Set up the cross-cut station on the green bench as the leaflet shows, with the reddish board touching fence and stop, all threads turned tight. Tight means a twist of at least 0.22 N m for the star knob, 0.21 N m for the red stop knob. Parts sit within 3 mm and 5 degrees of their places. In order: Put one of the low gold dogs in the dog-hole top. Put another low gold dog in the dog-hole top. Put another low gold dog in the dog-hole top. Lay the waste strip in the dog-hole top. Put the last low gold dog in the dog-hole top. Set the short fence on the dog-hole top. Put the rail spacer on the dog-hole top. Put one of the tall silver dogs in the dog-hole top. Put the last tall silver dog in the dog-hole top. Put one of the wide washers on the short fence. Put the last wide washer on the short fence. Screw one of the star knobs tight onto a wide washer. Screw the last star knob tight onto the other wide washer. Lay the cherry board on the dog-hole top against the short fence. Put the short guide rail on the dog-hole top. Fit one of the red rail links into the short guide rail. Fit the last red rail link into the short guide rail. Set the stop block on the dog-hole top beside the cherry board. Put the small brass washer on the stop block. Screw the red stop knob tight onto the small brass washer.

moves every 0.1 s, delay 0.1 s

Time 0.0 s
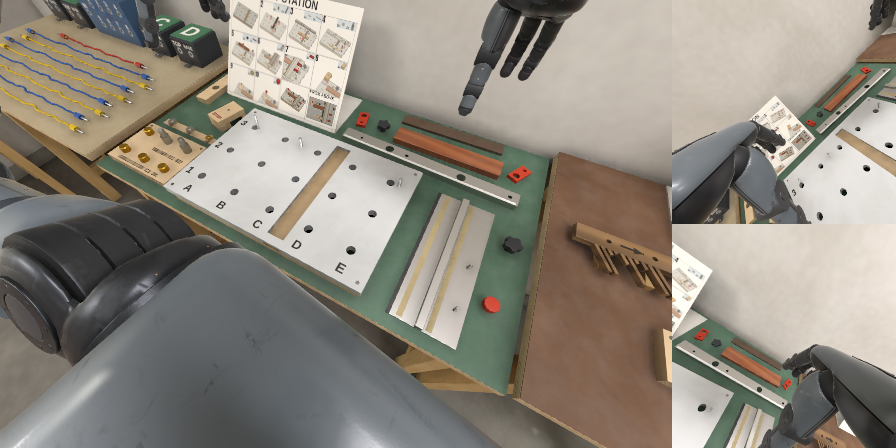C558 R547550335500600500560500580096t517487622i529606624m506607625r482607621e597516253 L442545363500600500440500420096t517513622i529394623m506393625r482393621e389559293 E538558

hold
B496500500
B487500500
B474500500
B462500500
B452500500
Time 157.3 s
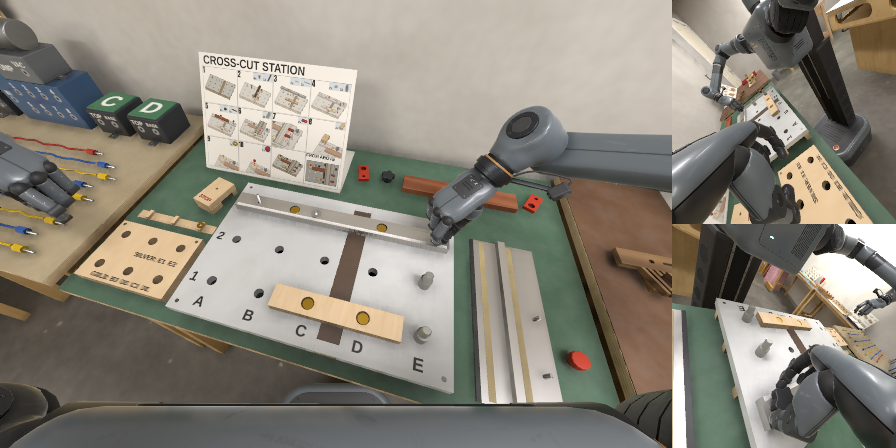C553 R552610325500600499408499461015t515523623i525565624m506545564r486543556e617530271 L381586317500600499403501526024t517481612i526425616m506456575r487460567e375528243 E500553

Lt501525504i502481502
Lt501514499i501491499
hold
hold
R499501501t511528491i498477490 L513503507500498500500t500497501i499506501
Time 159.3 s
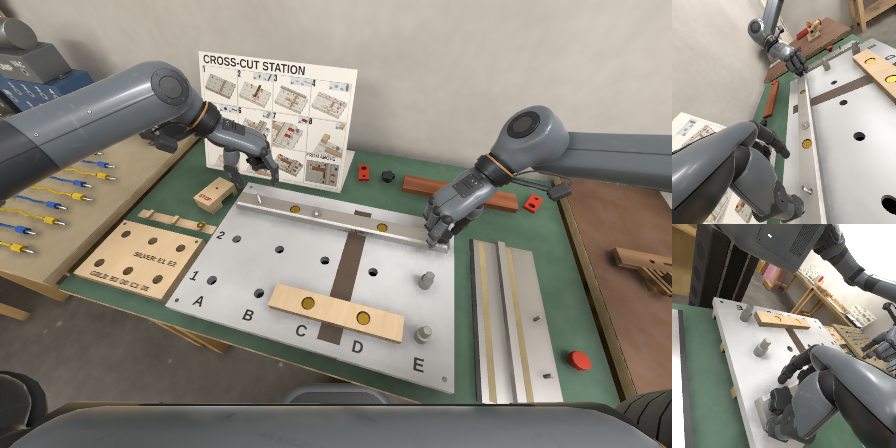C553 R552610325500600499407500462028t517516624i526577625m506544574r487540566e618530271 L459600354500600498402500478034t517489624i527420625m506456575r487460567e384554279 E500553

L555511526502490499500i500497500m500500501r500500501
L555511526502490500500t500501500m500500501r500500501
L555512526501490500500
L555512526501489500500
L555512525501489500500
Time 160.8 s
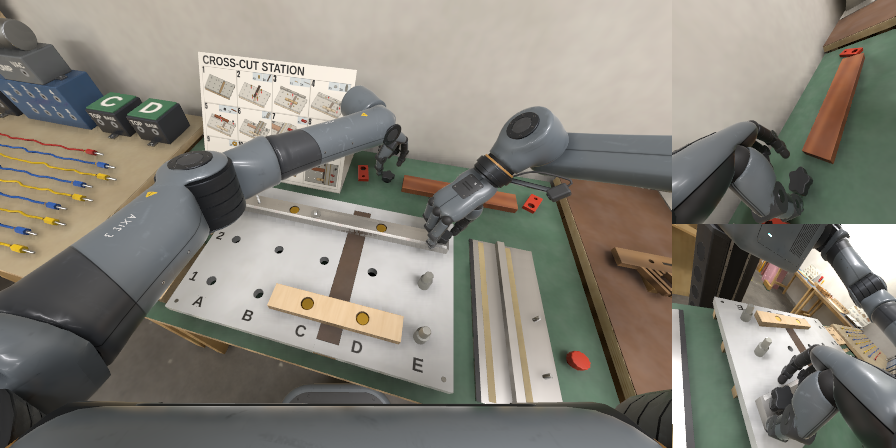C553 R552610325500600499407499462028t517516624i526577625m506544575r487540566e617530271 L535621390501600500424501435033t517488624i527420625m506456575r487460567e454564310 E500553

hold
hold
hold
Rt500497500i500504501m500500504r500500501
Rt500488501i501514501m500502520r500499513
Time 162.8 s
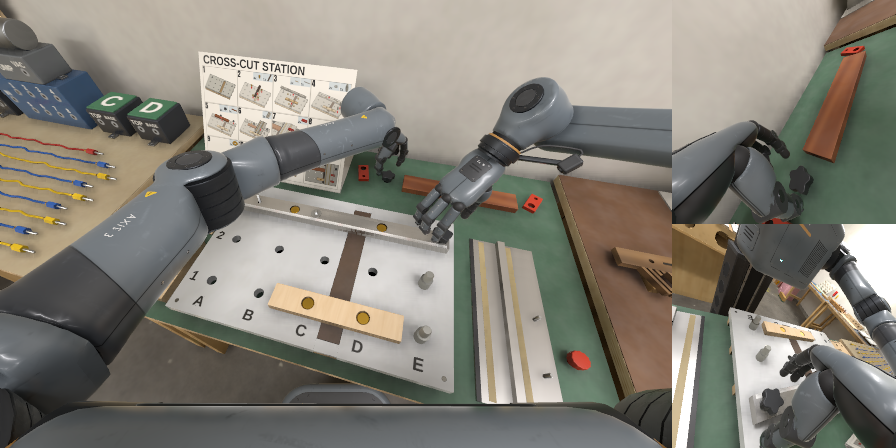C553 R554602328499600500418500442075t517501624i528591625m506595625r483594621e616529274 L535621390501600501424501435033t517488624i527420625m506456575r487460567e453564310 E500553

R509499517499463499500t500501500i500501500m500499500r500497500e477500534 L499517501499498500500t500496500i500503500
R509501516500463499500t500504500i500497500m500499500 L500517500t500491500i499508500
R509502515500463499500t500501500i500498500m500498500 L500513500500499500500t500487500i499512500
R509503515500463499500t500502500m500498500 L500507499t500489500i499512500
R509504516500463499500t500507500i500497500m500496500 L500503499t500490500i499511500
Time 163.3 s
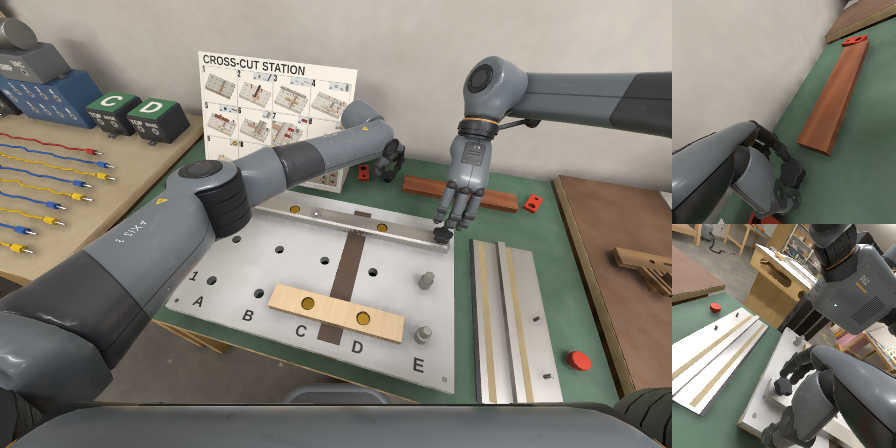C553 R559601337500600499475499403069t517504624i527590625m506590625r484590621e604530290 L535628390501600500426501433020t517478624i526428625m506456575r487460567e456567309 E500553

R509504516500462499500t500500499i500499500m500499500 Lt501500499i500503499
R509504516500462499500t500499500e481495514 Lt501495498i499507497m500500498r500500498
R509505516500462499500m500502500 Lt502490497i499512496m500500497r500500497
R509505516500463499500m500501500 L500501500t501488498
R510506515501463499500 Lt501487497i499512497m500500497r500500497
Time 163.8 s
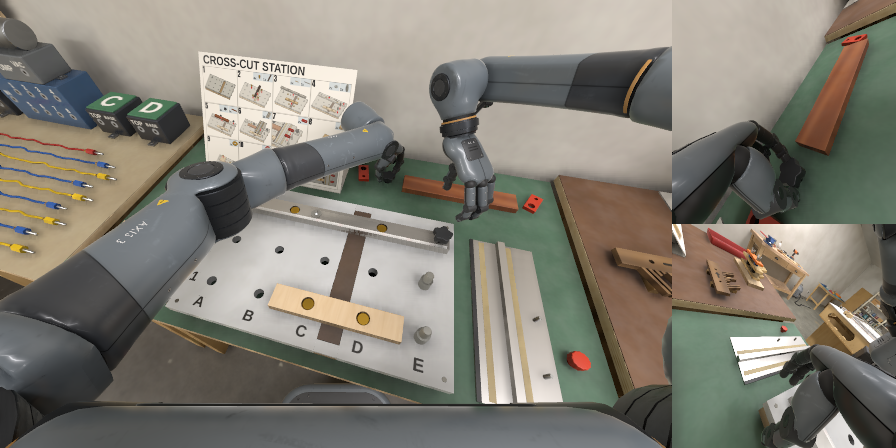C553 R564604345501600500544499410068t517504624i527589625m506589625r484590621e594529298 L535629390501600500426501433018t517478623i526431624m506456573r487460565e456568309 E500553

R510506515501463499500 Lm500500497r500500497
R509506516500462499500 Lt502487498m500500497
R509506516500462499500 L500500500m500500497r500500497
R510507516500462500500e503490494 L500498500
R510507516500463500500 L499494500m500500497r500500497
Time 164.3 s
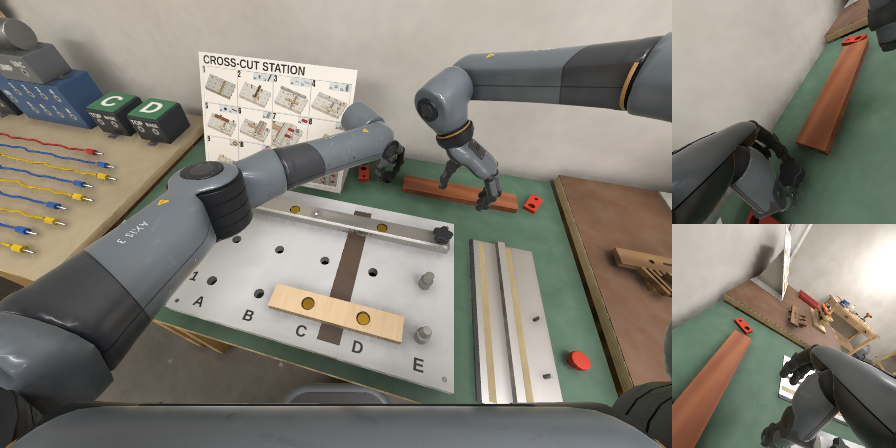C553 R570607354502600501592499461068t517504624i527589625m506589625r484590621e592526299 L535629390501600500426501433017t516477623i526431625m506456569r487460561e456568309 E500553

R510507515500463499500 L497484497
R510507515500462499500 L493474493500502500500m500500497r500499498
R509507515500463500500 L480471481500504500500
R509508515500463500500 L467474469500506500500e439494501
R509508515500462500500 L459478462500507500500t503488497m500499498r500499499e433493494
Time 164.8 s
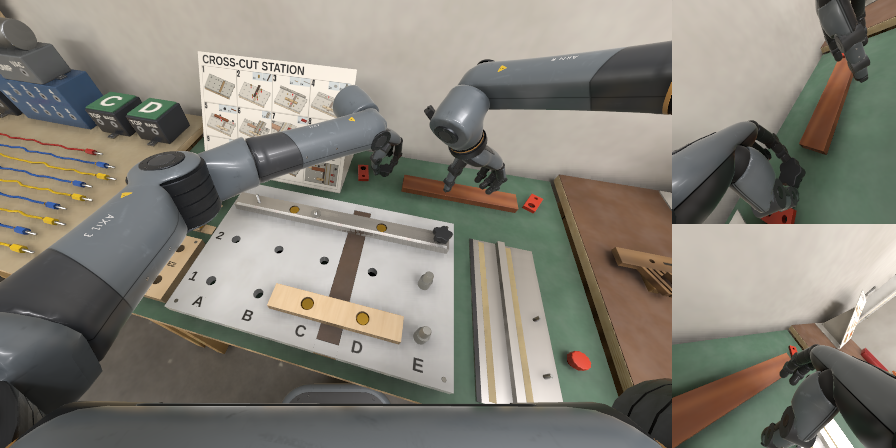C553 R575611363502600501596498529068t517504624i527589625m506589625r484590621e597523293 L529617384501600500423501436017t516477623i526431625m506456565r487459558e444565310 E500553

R509508515500463500500 L458480460499508500500
R510510515500463500500 L458481459499508500500
R510511514500463501500 L458483459499508500500
R510511514500464501500 L457485459498508500500
R509512513500467500500e510507490 L457486459498508501500
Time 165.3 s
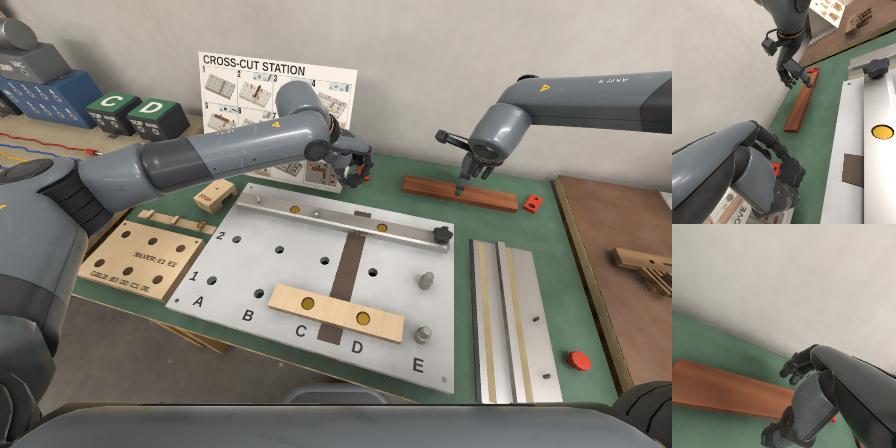C553 R580616372501600500554499584068t517504624i527589625m506589625r484590621e607524284 L506607361502600501415502448018t516477623i526431625m506455563r487458557e411562302 E500553

R507515510501476500500e505506496 L458488460498508501500
R504516506501486501500 L462493464498507500500
R502512502501493501500 L474504476499505500500
L487513488499503500500
L496511495
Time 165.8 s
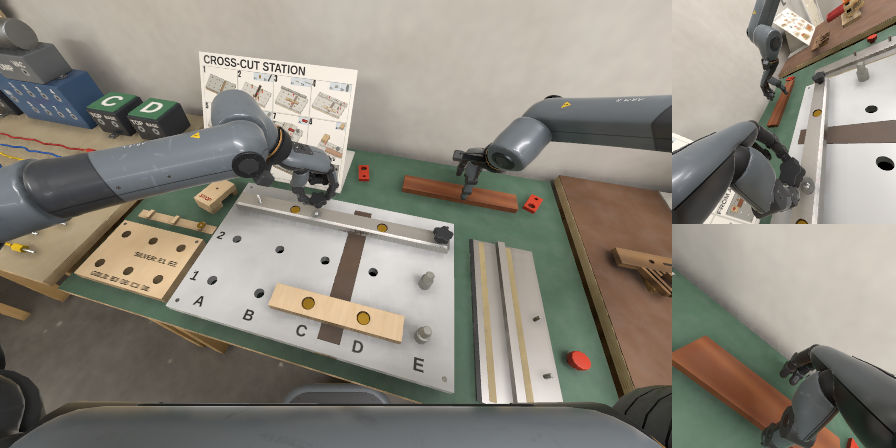C553 R582622376501600501524498597068t517504624i527589625m506589625r484590621e610528283 L488605344502600500409502458018t516477623i526431625m506455563r487458557e390557287 E500553

L499504499
hold
hold
hold
L500500501e499496500
L499502502
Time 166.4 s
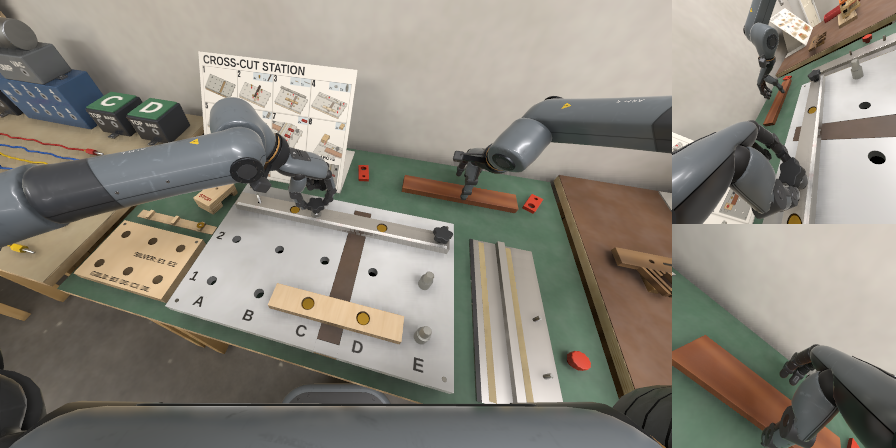C553 R582622376501600501524498597068t517504624i527589625m506589625r484590621e610528283 L487607343502600499409501458018t516477623i526431625m506455563r487458557e389558285 E500553

L499503503
L500504501
L500504500
L499505500
hold
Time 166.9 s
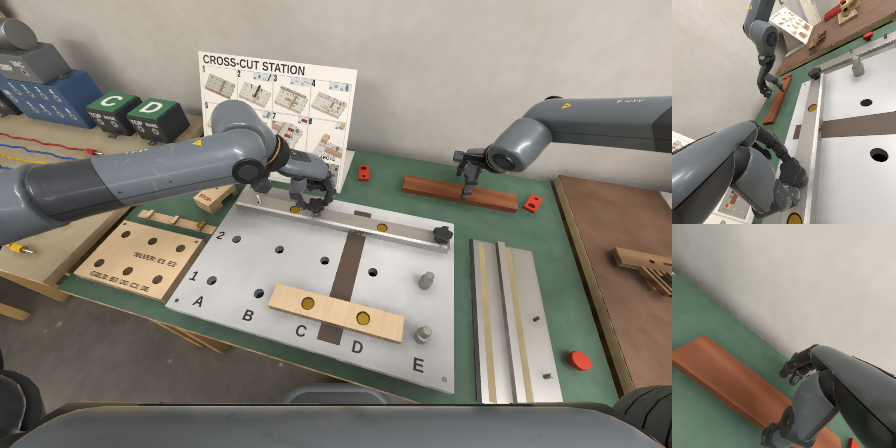C553 R582622376501600501524498597068t517504624i527589625m506589625r484590621e610528283 L487608344502600499409501458018t516477623i526431625m506455563r487458557e389557286 E500553

L500501500
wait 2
Lt501494499i499506499
L500502500t500501500i500501500
Li500499500
L499501499t500501500i500498500
L496500490t500502500i500498500
L492498480t500503500i500498500
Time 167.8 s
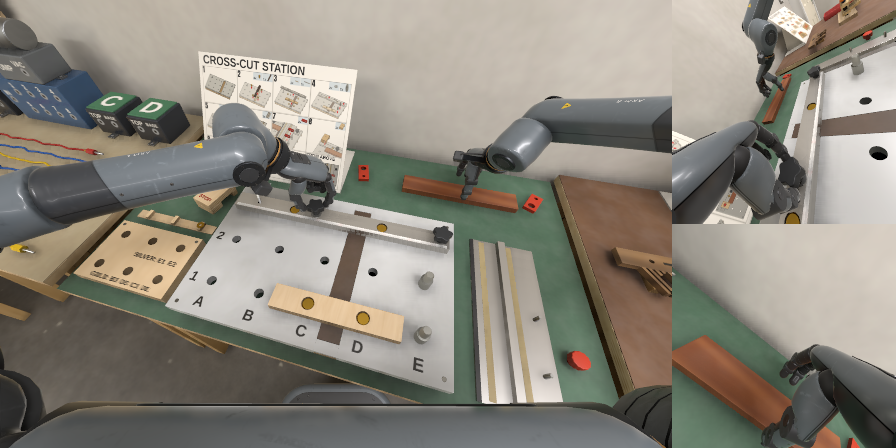C553 R582622376501600501524498597068t517504624i527589625m506589625r484590621e610528283 L487609344502600499409501458020t516479623i526429625m506455563r487458557e389558285 E500553

L486498479499500501500t500505500i500497499m500501504r500501504
L480499485i500500499m500502507r500502506
L476500496500500500500m500501508r500502506
L476500508m500500507r500501506
L481500520i499507500m500500505
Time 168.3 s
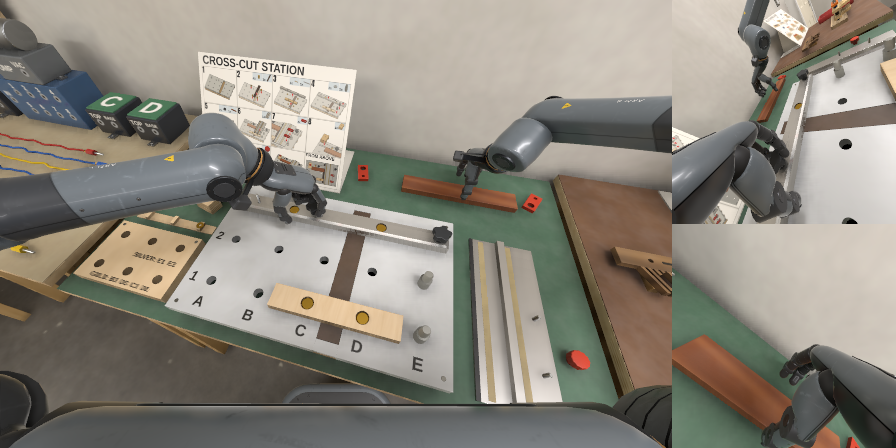C553 R582622376501600502524498597068t517504624i527589625m506589625r484590621e609528283 L479609335502600498409501459030t516484623i527418625m506457569r487460562e382554277 E500553

L486500532i499508500m500500503
L499502534m500500502
R501503504499500500500 L514503524i501494501r500500501
R503501500 L523501509i501493501
L526500497i501493501
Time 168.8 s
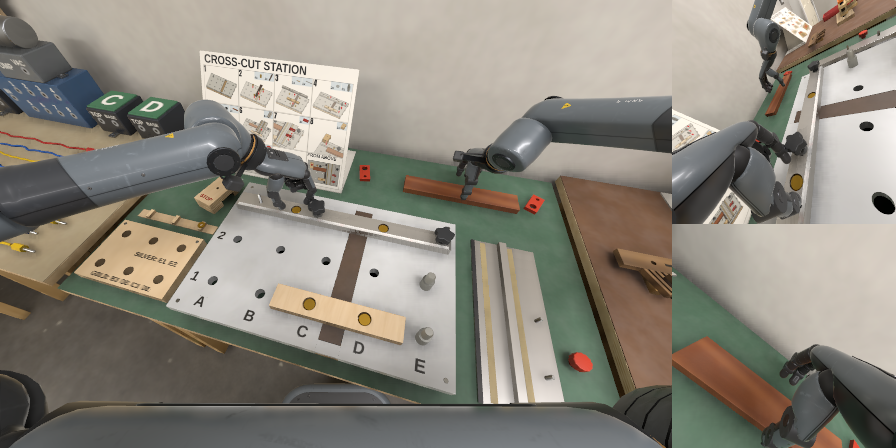C553 R582622375501600501524499597068t517504624i527589625m506589625r484590621e610528282 L477609346502600498409501459025t516484623i526429624m506456575r487460566e386556280 E500553

L521499487i501494501
L512500479i500495500e499497499
L501500477i500499500
R499499500 L491500479
L482500486i500504500
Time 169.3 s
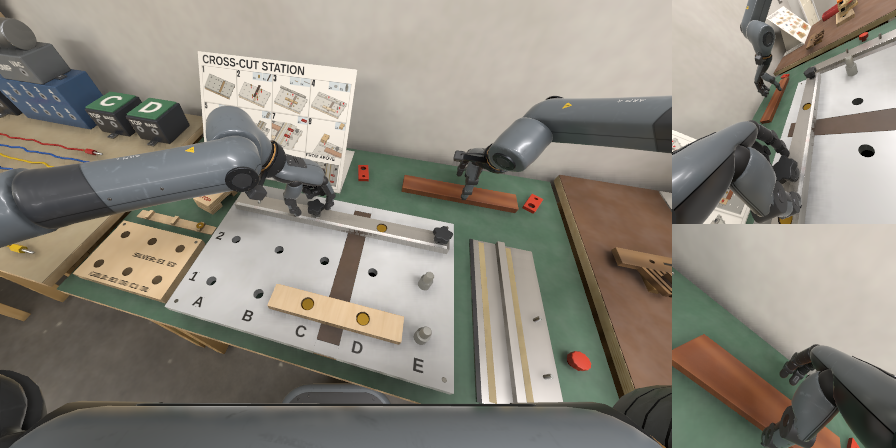C553 R582622375501600501524499597068t517504624i527589625m506589625r484590621e610528282 L485609340501600499409500458030t516484623i527418625m506456575r487460567e386556282 E500553

L477500495i500505500
L477500508i499509499
L481500520i499510499
L487500531i499510499
L500502533
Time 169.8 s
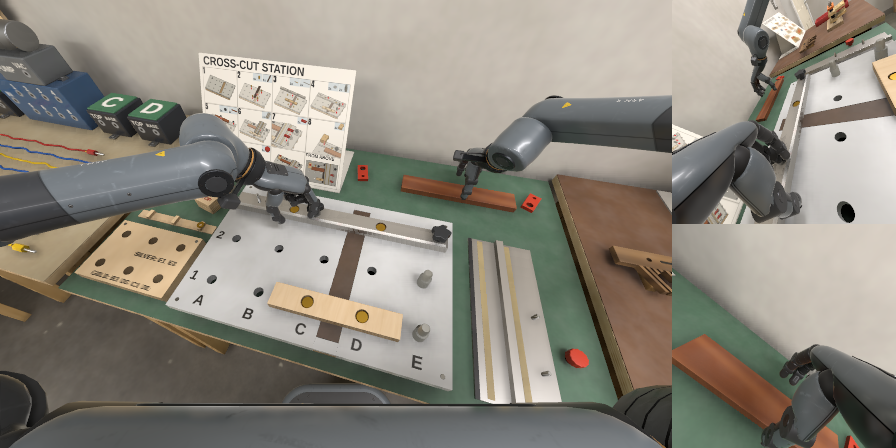C553 R582622376501600502524498597068t517504624i527589625m506589625r484590621e609528284 L475609338501600499408501460025t516484623i526428624m506456575r487460567e381553277 E500553

L515502523i500496501
L523501510i501494501
R502499498 L525500497i501493501
R501499498 L522500487i501492501
L513500478i501494501
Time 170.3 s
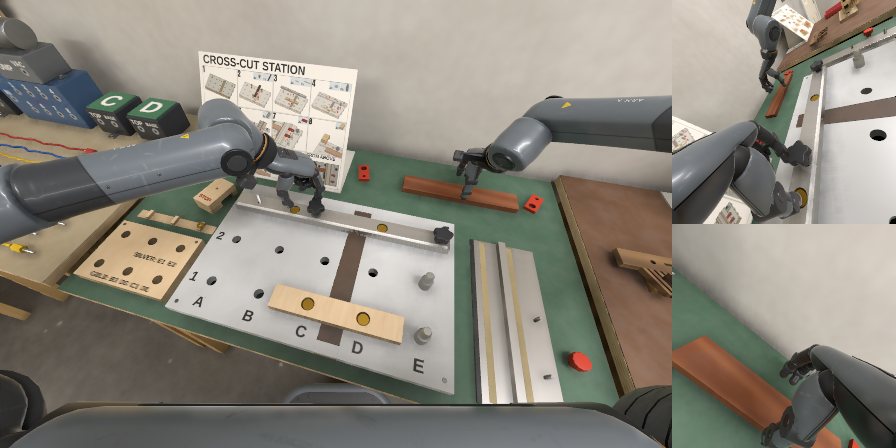C553 R582622376501600501524499597068t517504624i527589625m506589625r484590621e610528282 L481609346501600499409500458026t516484623i526427625m506456575r487460567e387557283 E500553

L502500476i500498500
R499499499 L491500479i500502500
L482500485
L477500497i499507500
L476500507i499510499e492488489
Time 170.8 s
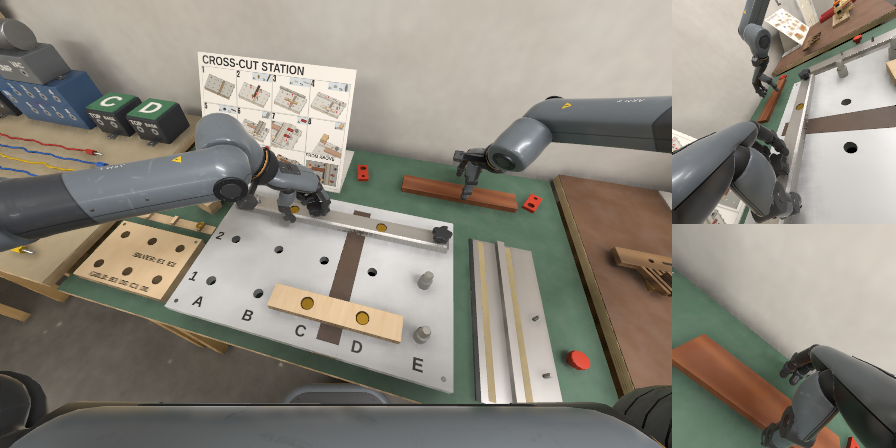C553 R582622376501600501524499597068t517504624i527589625m506589625r484590621e609528283 L481609336501600499409501458032t516484623i527415625m506456575r487460567e383556278 E500553

L483500510i499510499
Li499507499
Li500501500
Li500499500
L500501503i500497501
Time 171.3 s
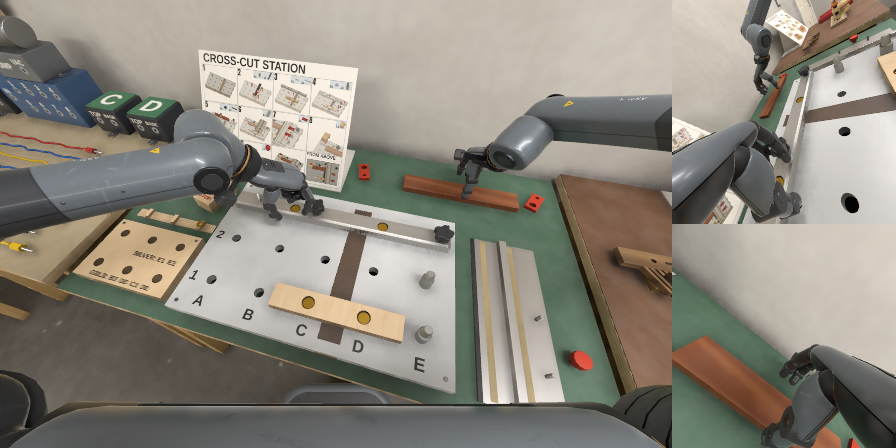C553 R582621376501600501524499597068t517504624i527589625m506589625r484590621e610528282 L475608337502600499409501459025t516484623i526429624m506456575r487460567e381551275 E500553

L498501511i500495501
L498501521i501494501
L505501524i501492501
L515502521i501490501
L522501511i501489501
